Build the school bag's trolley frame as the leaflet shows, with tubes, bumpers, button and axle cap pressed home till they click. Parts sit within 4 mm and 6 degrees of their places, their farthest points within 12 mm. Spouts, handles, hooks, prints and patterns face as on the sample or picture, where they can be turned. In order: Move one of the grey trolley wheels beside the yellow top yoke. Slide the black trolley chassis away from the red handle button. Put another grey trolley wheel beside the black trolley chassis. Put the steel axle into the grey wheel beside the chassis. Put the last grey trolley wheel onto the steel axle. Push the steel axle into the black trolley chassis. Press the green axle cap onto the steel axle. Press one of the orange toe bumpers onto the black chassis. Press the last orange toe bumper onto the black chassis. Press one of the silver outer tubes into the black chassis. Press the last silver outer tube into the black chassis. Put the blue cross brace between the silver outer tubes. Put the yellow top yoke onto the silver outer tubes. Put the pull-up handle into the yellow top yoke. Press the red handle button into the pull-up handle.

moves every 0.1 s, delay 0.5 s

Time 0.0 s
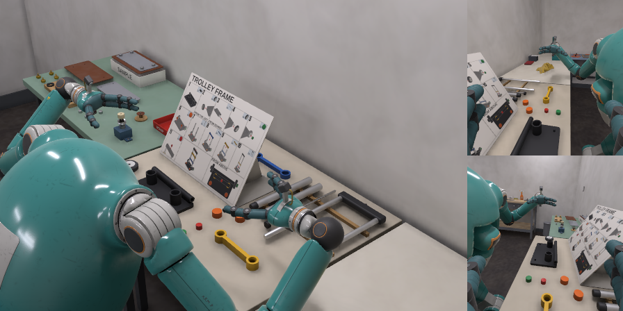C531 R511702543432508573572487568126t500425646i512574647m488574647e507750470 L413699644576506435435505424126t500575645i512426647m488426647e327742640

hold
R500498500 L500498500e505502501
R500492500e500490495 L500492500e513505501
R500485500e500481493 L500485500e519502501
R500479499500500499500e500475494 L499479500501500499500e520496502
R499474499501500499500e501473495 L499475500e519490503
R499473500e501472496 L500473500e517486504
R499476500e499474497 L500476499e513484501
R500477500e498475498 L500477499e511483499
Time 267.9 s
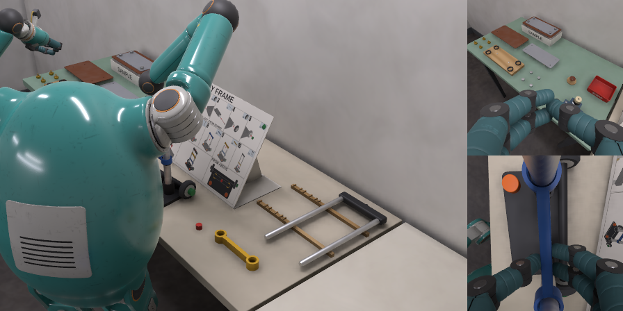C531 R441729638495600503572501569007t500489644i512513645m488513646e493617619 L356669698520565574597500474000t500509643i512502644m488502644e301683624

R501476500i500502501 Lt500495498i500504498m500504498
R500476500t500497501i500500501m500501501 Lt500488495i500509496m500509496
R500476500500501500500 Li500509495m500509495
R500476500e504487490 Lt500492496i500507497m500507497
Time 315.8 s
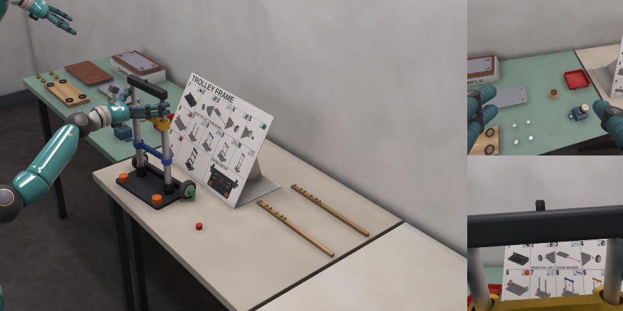C531 R439687642573501568568501427126t500415639i512583641m488584641e362705539 L358668751571564528537500407105t500562646i512440646m488440646e267684752

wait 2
Rt500523509i500482507m500483507
Rt500499500i500500501m500500501
Rt500499499i500501499m500501499
Rt500498498i500502498m500502498
R500501500t500497497i500502497m500502497
Rt500491493i500508495m500507495
R500500500t500485487i500518488m500518488
Rt500489491i500515491m500514491
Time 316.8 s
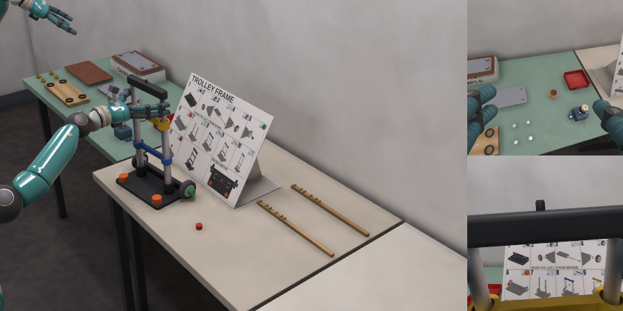C531 R439687642573501568568501427126t500414639i512584640m488585640e362705539 L358668751571564528537500407105t500562646i512440646m488440646e267684752

Rt500494495i500507496m500507496
Rt500499499
hold
Rt500501501
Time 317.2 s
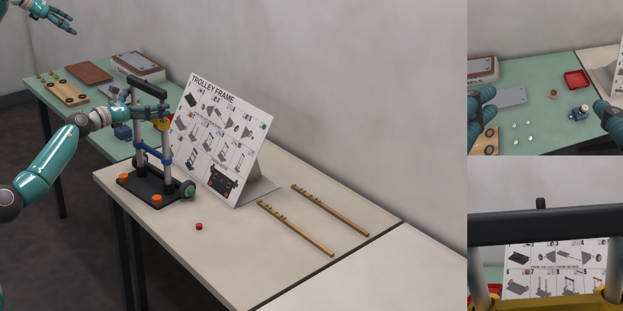C531 R439687642573501569569502427126t500410635i512588637m488588637e362706539 L358668751571564528537500407105t500562646i512440646m488440646e267684752

R496500497i500499500m500499500
R490500491
R486500486
R485500484
R485500485
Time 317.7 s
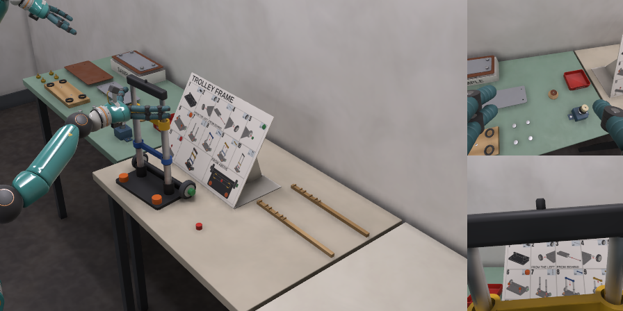C531 R439687642573501569569502427126t500399627i512601630m488601630e362706539 L358668751571564528537500407105t500562646i512440646m488440646e267684752

R486500486e489499484
R489500490e492499488
Re496500495
R500500499
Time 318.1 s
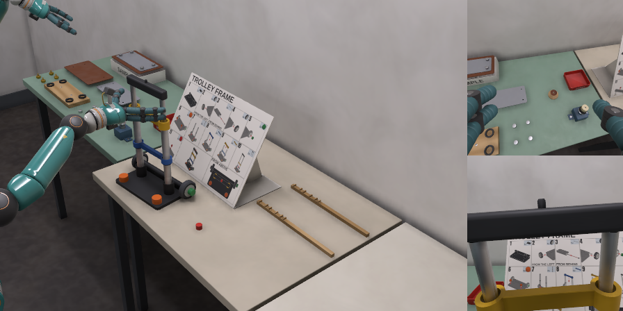C531 R435687638573501569569502427126t500400627i512600630m488599631e359706535 L358668751571564528537500407105t500562646i512440646m488440646e267684752

hold
hold
hold
hold
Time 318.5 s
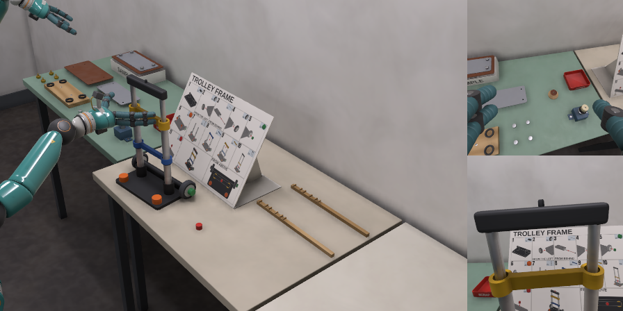C531 R429687633573501569569502427126t500400628i512600630m488599631e355706529 L358668751571564528537500407105t500562646i512440646m488440646e267684752

Rt500503503i500497503m500497502
Rt500511509i500488508m500489508
Rt500519515i500480514m500481513
Rt500522515i500477514m500478514
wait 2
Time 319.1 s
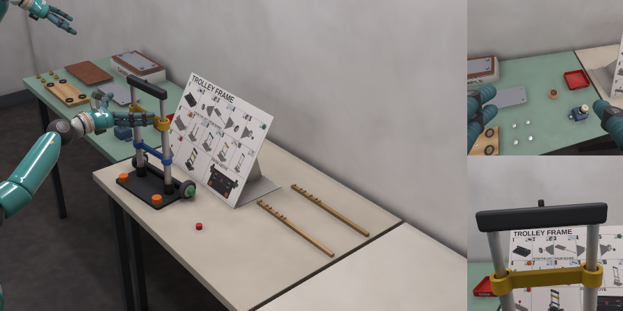C531 R429687632573501569569502427126t500400628i512600630m488599631e354706529 L358668751571564528537500407105t500562646i512440646m488440646e267684752

hold
hold
R503500494497501504500t500505500i500495500m500495500
R507500489494502508500t500512500i500487500m500487500
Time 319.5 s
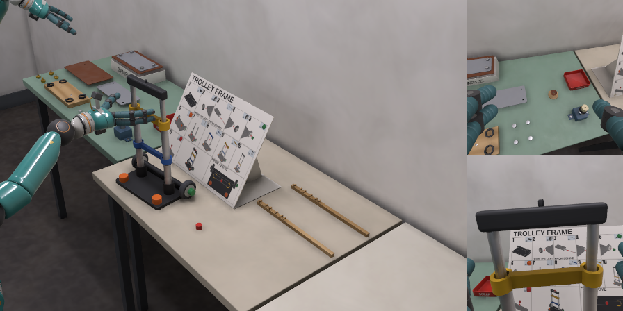C531 R429687632573501569569502427126t500419642i512581644m488581643e355706529 L358668751571564528537500407105t500562646i512440646m488440646e267684752

R510500486492502512500
R512501484491502514500t500510500i500489500m500489500e519449482
R513501482490502515500t500507500i500489500m500489500e517445483
R513501481490502515500t500506500i500489500m500489500
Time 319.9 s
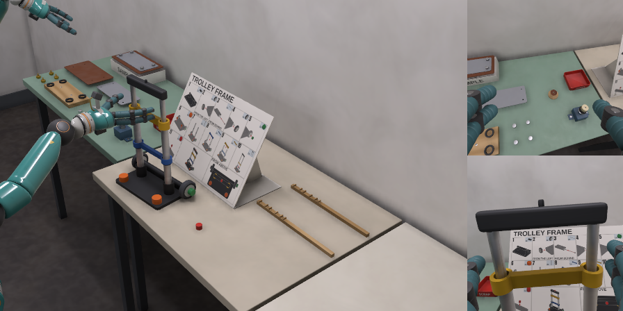C531 R429687632573502569569502427126t500425645i512574647m488574647e354706529 L358668751571564528537500407105t500562646i512440646m488440646e267684752

R513501481490502515500t500506500i500489500m500489500
R514500481490502515500t500506500i500489500m500489500
R514500482490502515500t500507500i500489500m500489500
R513501482489502515500t500508500i500488500m500489500
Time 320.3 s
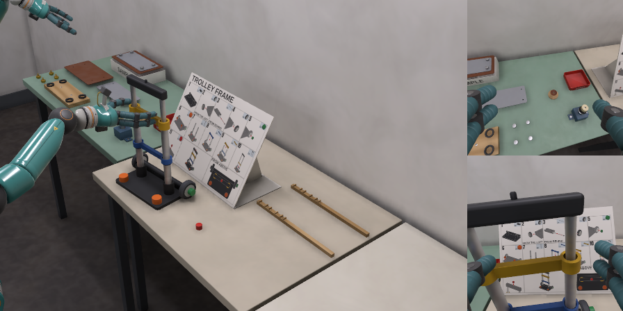C531 R434688625573524564565505424105t500438646i512560647m488560647e361690522 L358668751571564528537500407105t500562646i512440646m488440646e267684752

R513501482489502515500t500509500i500488500m500488500
R513501483490502515500t500509500i500488500m500488500
R513501483490502515500t500509500i500488500m500488500
R513501483490502515500t500508500i500488500m500488500
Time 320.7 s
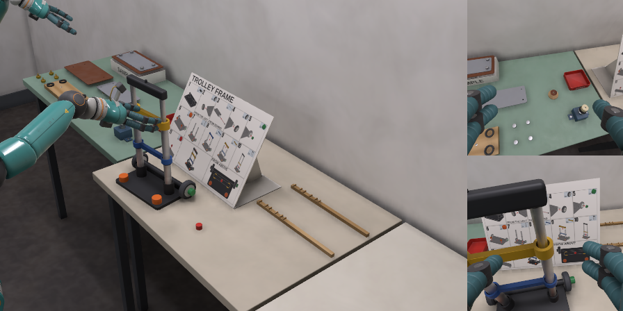C531 R440689617567549556561507421085t500445646i512547647m488547647e366670518 L358668751571564528537500407105t500562646i512440646m488440646e267684752

R511501486492502512500t500511500i500494500m500494500
R508501490494502509500t500512500i500495500m500494500
R504500495t500512500
Rt500501499m500497499
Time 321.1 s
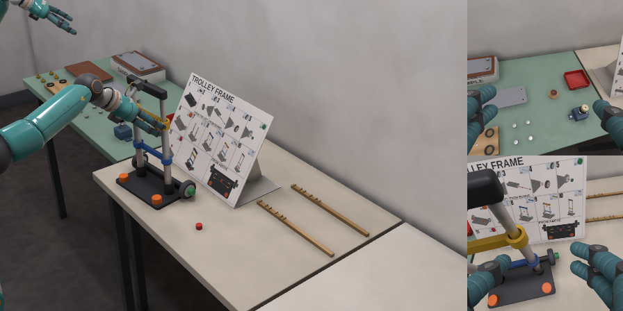C531 R445689608555570545557508418061t500455646i512533647m488534647e370661522 L358668751571564528537500407105t500562646i512440646m488440646e267684752

R500501499499500500500t500505498i500494498m500494498
Rt500502500i500499500m500499500
Rt500509499i500495499m500496499
Rt500512497i500493498m500494498 B501499500
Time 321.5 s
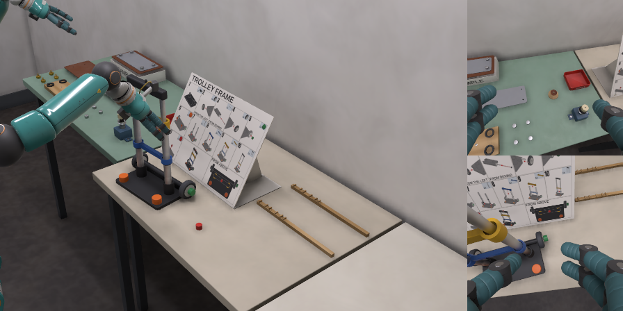C531 R450690603543583536554508416040t500468646i512525647m488525647e375659529 L358668751571564528537500407105t500562646i512440646m488440646e267684752

Rt500502500i500502500m500502500 B508496500
Ri500504501m500504501 B521489500
Rt500496502 B534481499
B542476499
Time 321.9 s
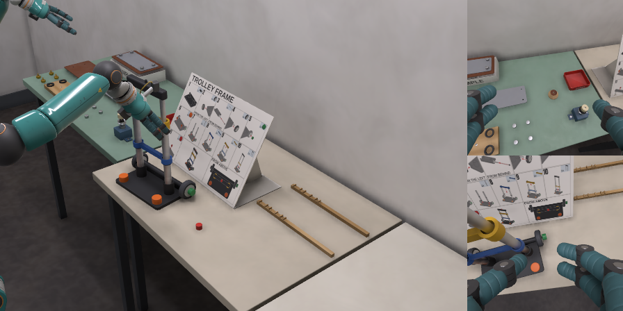C531 R450690602543583535554508416031t500473645i512521646m488521646e375659529 L358668751571564528537500407105t500562646i512440646m488440646e267684752

B545476499
R500499500 B541478500
B530484500
B516491500
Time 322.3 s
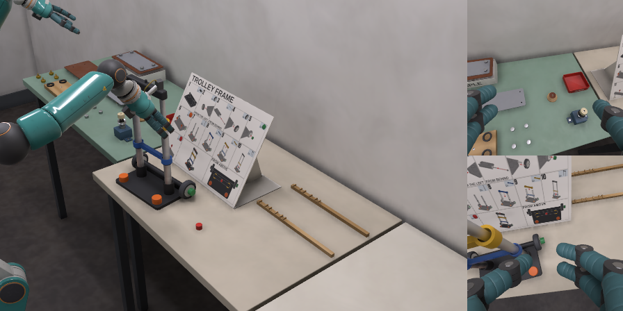C531 R455689602544583535554507416027t500477645i512521646m488521646e380659529 L363667751572564528537500407105t500562646i512440646m488440646e272684752

hold
hold
hold
hold
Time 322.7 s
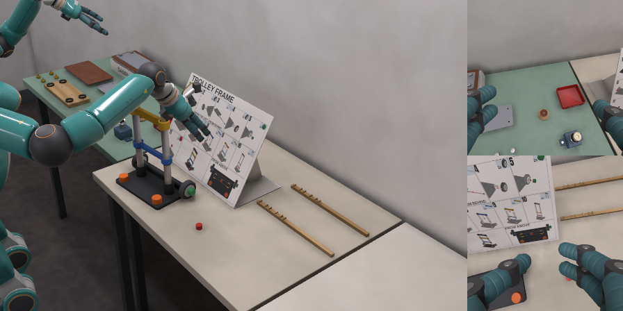C531 R478690602543583535553508416029t500476645i512523647m488523646e401659529 L387668750571564528537500407105t500562646i512440646m488440646e294684751

hold
hold
hold
hold
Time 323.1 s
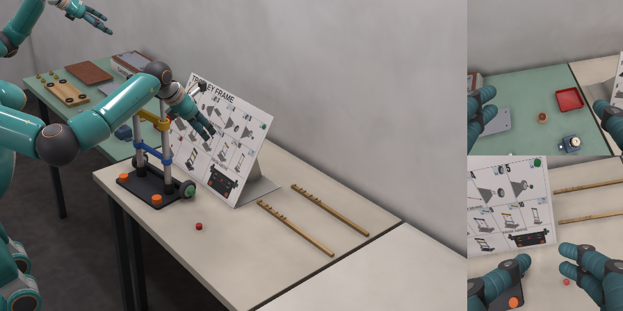C531 R479689601543583535553508416029t500476645i512523647m488523646e406659528 L388667750572564528537500407105t500562646i512440646m488440646e298684751

hold
hold
R499514497497500504500
R498529493493501508500
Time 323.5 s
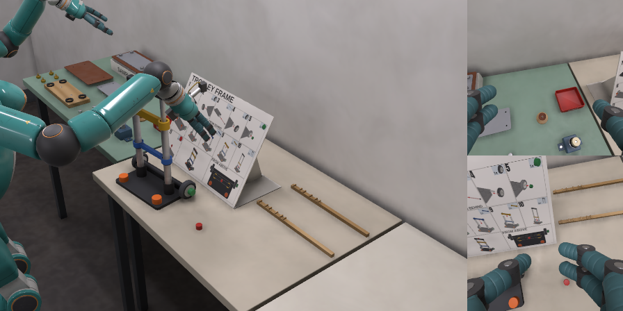C531 R480690601543583535553508416029t500476645i512523647m488523646e406659528 L389668750571564528537500407105t500562646i512440646m488440646e298684751

R498542491491501512500
R498547489490501514500
R498550488489501514500
R498550489488501514500
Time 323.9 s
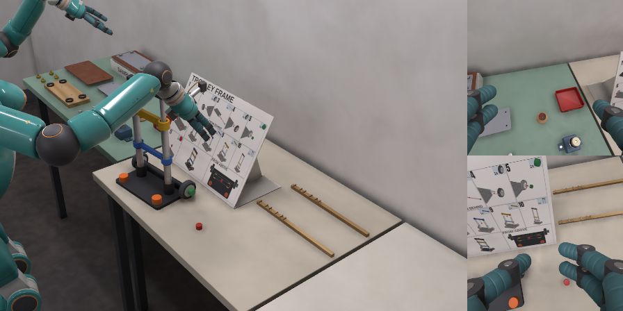C531 R480691601543584534553508416029t500476645i512523647m488523646e406659528 L389668750571564528537500407105t500562646i512440646m488440646e298684751

R498550489488502514500
R498548489489502514500
R498541491491501511500
R498531493493500508500
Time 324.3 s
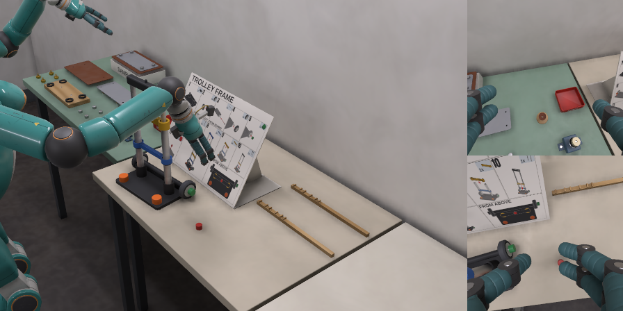C531 R479710596526594522551506414029t500476645i512523647m488523646e408663534 L389668750571564528537500407105t500562646i512440646m488440646e298684751

R499517495496500505500
hold
R500500500
hold
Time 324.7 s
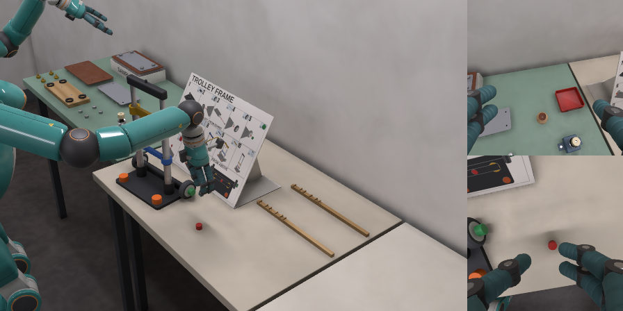C531 R477731591505600505548502412029t500476645i512523647m488523646e412671545 L389668750571564528537500407105t500562646i512440646m488440646e298684751

R499502500
R498512498
R497524496
R495532496e497511499
R495533497
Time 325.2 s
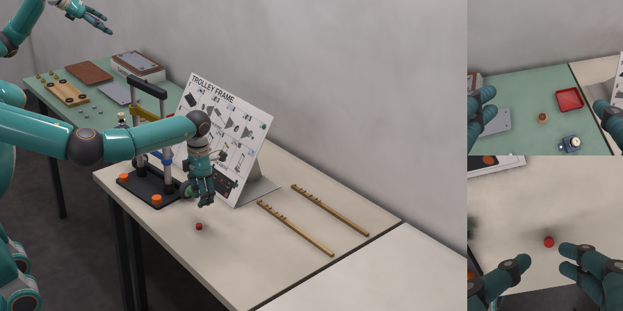C531 R477738589500600500548501412029t500476645i512523647m488523646e414674552 L389668750571564528537500407105t500562646i512440646m488440646e298684751

R496528498
R498522499
R500517499
R500514500
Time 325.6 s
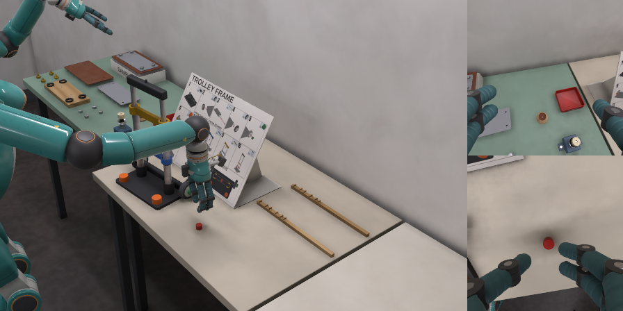C531 R476743588500600500548500412029t500476645i512523647m488523646e413676551 L389668750571564528537500407105t500562646i512440646m488440646e298684751

R500507500
hold
hold
R501502499t500504500i500496500m500496500
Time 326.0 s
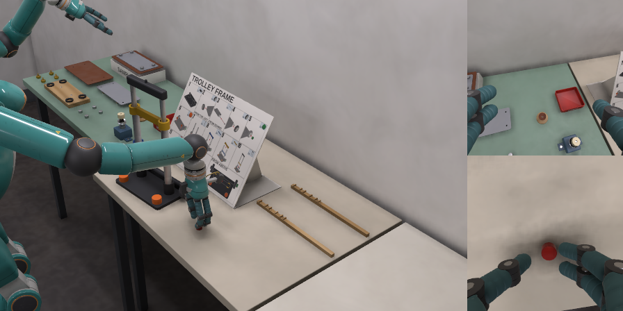C531 R474755587500600500548500412029t500476645i512523647m488523646e411681552 L389668750571564528537500407105t500562646i512440646m488440646e298684751

R502501499t500510500i500495500m500490500
Rm500494500
Rt500505500i500495500m500495500
Rt500503500i500495500m500497500
Rt500502500i500495500m500497500
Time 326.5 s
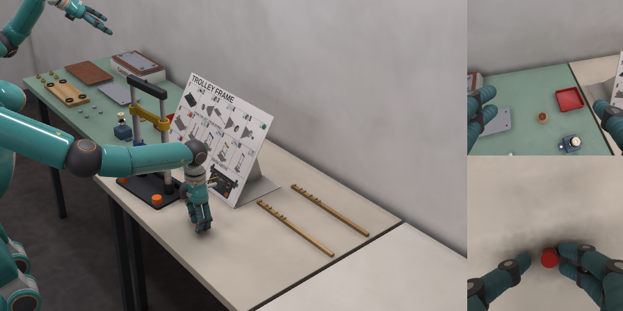C531 R474759587500600500548500412029t500476645i512523647m488523646e411683553 L389668750571564528537500407105t500562646i512440646m488440646e298684751

Rt500504499i500498499m500498499
Rt500510497i500495498m500494498
Rt500514494i500492496m500491496
Rt500514494i500491496m500490496
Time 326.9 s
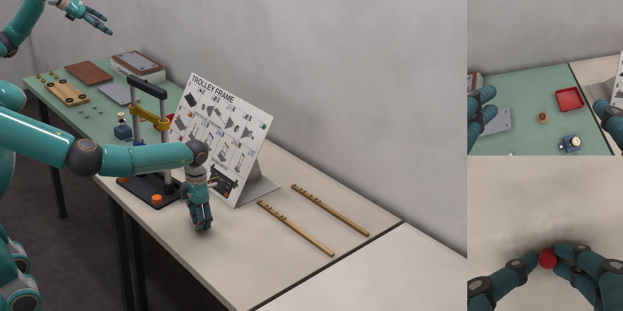C531 R475759587500600501548501412016t500484645i512518647m488516646e411683554 L389668750571564528537500407105t500562646i512440646m488440646e298684751

Ri500490497
Ri500490497
R500499499
R500492499
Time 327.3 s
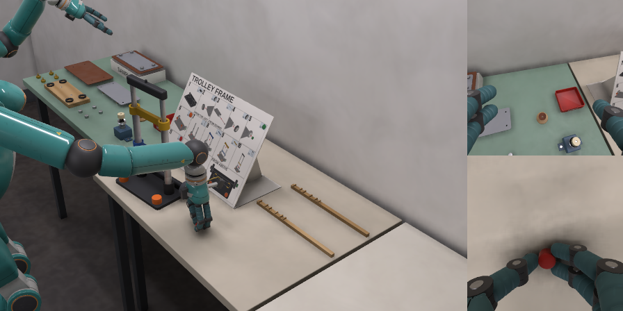C531 R475759587500600501548501412011t500486645i512514646m488513646e411683554 L389668750571564528537500407105t500562646i512440646m488440646e298684751

R499482501
R494473502499496500500
R486469504498491500500
R478467506497487500500
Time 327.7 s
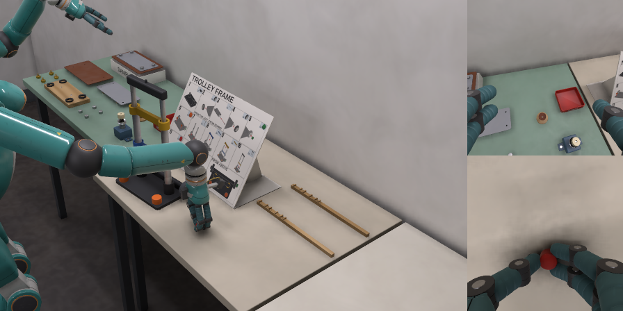C531 R475759587500600500548500412008t500488644i512514646m488512645e411683554 L389668750571564528537500407105t500562646i512440646m488440646e298684751

R473466508497484501500
R471465508496482501500
R470464509496481501500e499479485
R470464509497482501500
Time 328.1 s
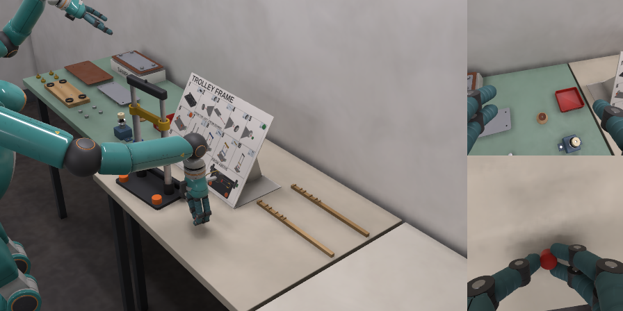C531 R474752587500600500550500413008t500488644i512514646m488512645e411680550 L389668750572564528537500407105t500562646i512440646m488440646e298684751

R470465508497482501500
R471464509497482501500
R471465509496482501500
R471465509496482501500
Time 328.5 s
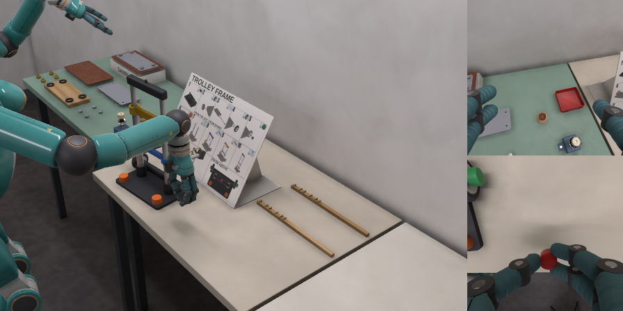C531 R463737590501600494569495428008t500488644i512514646m488512645e410673541 L389668750571564528537500407105t500562646i512440646m488440646e298684751

R471465509496482501500
R472466511497482501500e502475504
R474469514498481502500e503470506
R477471517499481502500e503471510
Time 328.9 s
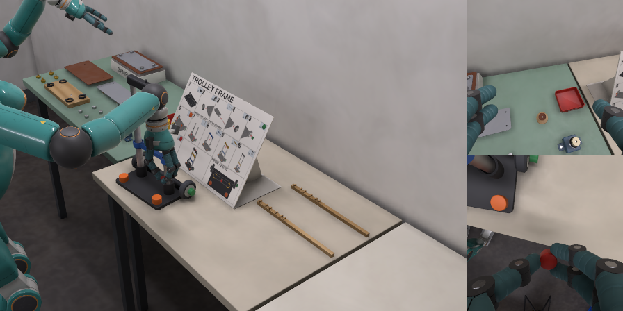C531 R449721594503599490586493450008t500488644i512514646m488512645e410664537 L389667750572564528537500407105t500562646i512440646m488440646e298684751

R480475520499482503500e504475513
R484476524501482502500e505482516
R486481526502482503500e506486518
R488481527502482503500e506485520
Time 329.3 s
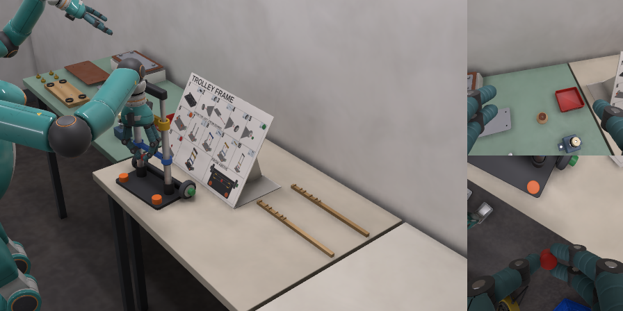C531 R436705598506599486597491477008t500488644i512514646m488512645e410656537 L389668750571564528537500407105t500562646i512440646m488440646e298684751

R490479529502482503500e505486522
R492477530502482503500e504484524
R494475531502482503500e503483526
R497473533502482504500e502481528
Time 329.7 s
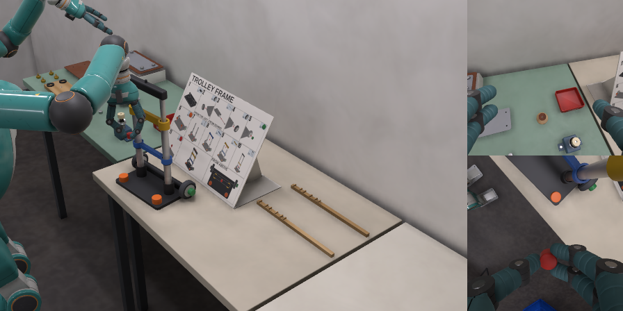C531 R427694607507599487600493505008t500488644i512514646m488512645e412645542 L389668750571564528537500407105t500562646i512440646m488440646e298684751

R500469534502482503500e500478530
R503467535503482503500e498476531
R504466534502482503500e496477532
R504470529502485502500e495480529
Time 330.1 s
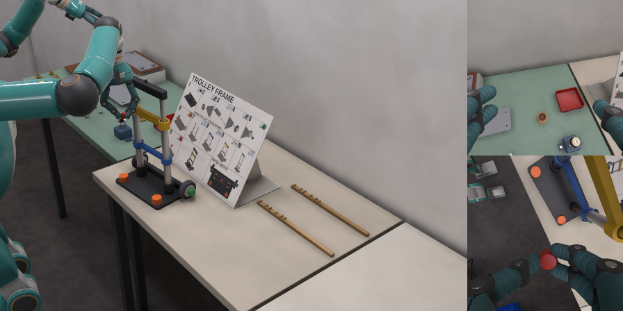C531 R423684619506600492594497533008t500488644i512514646m488512645e414638552 L389667750572564528537500407105t500562646i512440646m488440646e298684751

R503477522502489501500e493481522
R502488512501494500500e495488512
hold
Rt500511496i500490496m500491497
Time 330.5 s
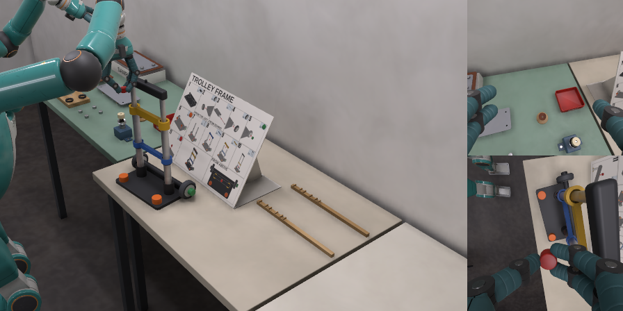C531 R422671635502600497582500557008t500488644i512514646m488512645e414629565 L389668750571564528537500407105t500562646i512440646m488440646e298684751

hold
R503500499
R514502495
R526505491500500501500
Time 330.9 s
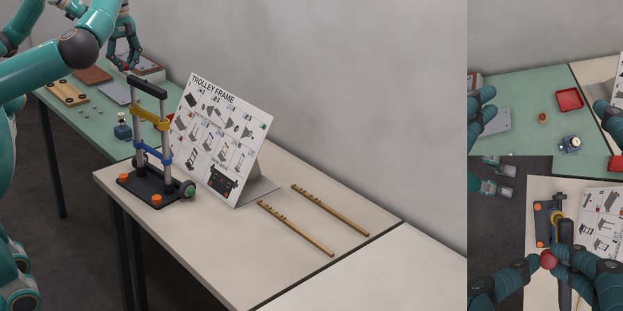C531 R424660645500600500571500571008t500488644i512514646m488512645e411621575 L389667750572564528537500407105t500562646i512440646m488440646e298684751

R531508489t500510496i500491497m500493498
R528511490500500501500
R516513494t500509496i500492497m500494498
R505514498t500508497
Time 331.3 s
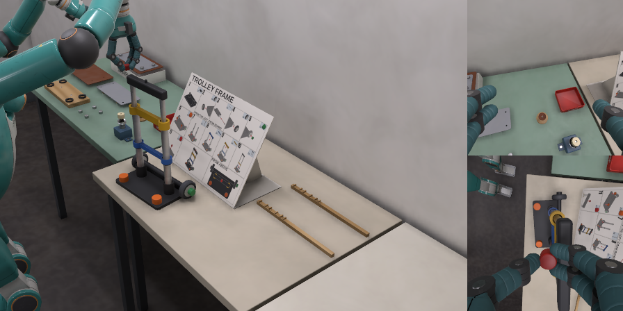C531 R424661645500600500570500571008t500487645i512513646m488512646e412621575 L389668750571564528537500407105t500562646i512440646m488440646e298684751

R500512500i500493497m500494498
R500510500t500507497m500495498
R500505500i500494497
Ri500495498
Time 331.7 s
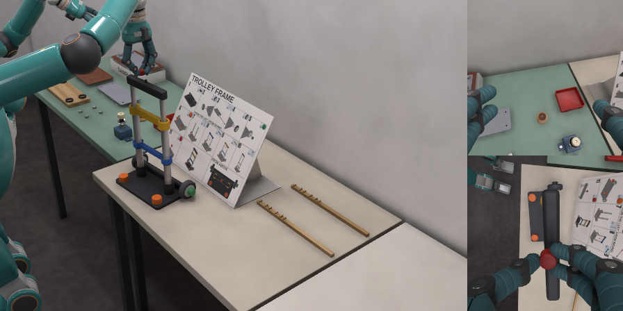C531 R436664641498600500570501571008t500487645i512513646m488512646e413624574 L389668750571564528537500407105t500562646i512440646m488440646e298684751

Rt500508497i500493498m500494498
Rt500511495i500491497m500492497
Rt500508497i500493498m500494498
Rt500503499i500498499m500498499
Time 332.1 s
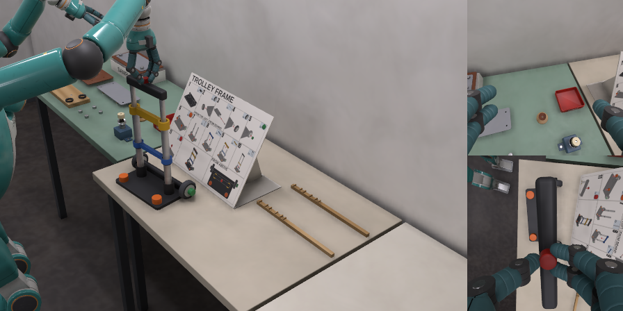C531 R437669640499600500571501571008t500487645i512513646m488512646e414627573 L389668750571564528537500407105t500562646i512440646m488440646e298684751

Rt500499500i500501500m500501500
Rt500498500i500503500m500502500
Rt500496500i500504500m500504500
Rt500496500i500505501m500505501
Ri500505501m500505501
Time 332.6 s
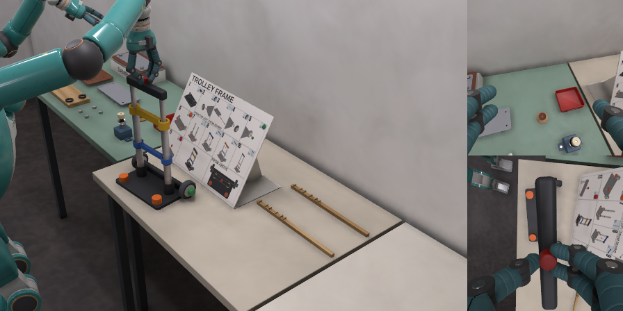C531 R437669640499600500571501571008t500487645i512513645m488512646e414627572 L389668750571564528537500407105t500562646i512440646m488440646e298684751

R500502500t500498500i500505501m500505501
hold
Ri500504501m500504501
R501501500i500504501m500504501
